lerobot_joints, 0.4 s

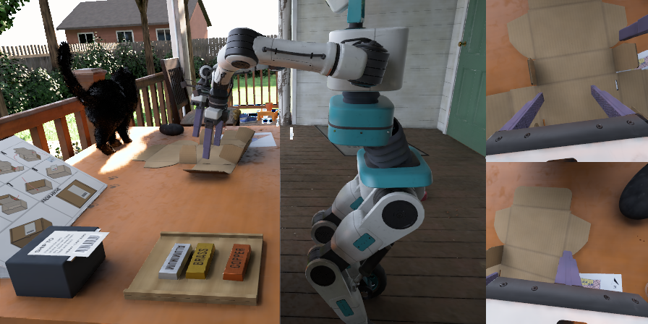R joints 89 11 -103 35 -70 67 -162, 683 -112 45, 17 25 -95, 8 -97 -24, 0. L joints 102 13 -117 81 -86 60 -111, 557 42 35, 22 -5 -97, 3 -100 5, 120. Torso joints 275. Base. Camera 127 1146 413, 25 -90 -35, -97 -25 -5
{"right_j1.pos": 89.2, "right_j2.pos": 10.6, "right_j3.pos": -102.7, "right_j4.pos": 35.4, "right_j5.pos": -70.3, "right_j6.pos": 66.9, "right_j7.pos": -161.7, "right_grip.pos": 0, "left_j1.pos": 101.7, "left_j2.pos": 12.9, "left_j3.pos": -117.0, "left_j4.pos": 81.1, "left_j5.pos": -85.7, "left_j6.pos": 60.4, "left_j7.pos": -110.6, "left_grip.pos": 94, "t1.pos": 274.8, "forward.pos": 0.0, "left.pos": 0.0, "turn_left.pos": 0.0}

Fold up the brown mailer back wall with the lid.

{"right_j1.pos": 89.2, "right_j2.pos": 10.7, "right_j3.pos": -102.7, "right_j4.pos": 35.4, "right_j5.pos": -70.3, "right_j6.pos": 67.0, "right_j7.pos": -161.6, "right_grip.pos": 0, "left_j1.pos": 103.5, "left_j2.pos": 11.5, "left_j3.pos": -118.9, "left_j4.pos": 85.2, "left_j5.pos": -89.3, "left_j6.pos": 60.9, "left_j7.pos": -104.0, "left_grip.pos": 94, "t1.pos": 274.8, "forward.pos": 0.0, "left.pos": -0.1, "turn_left.pos": 0.0}
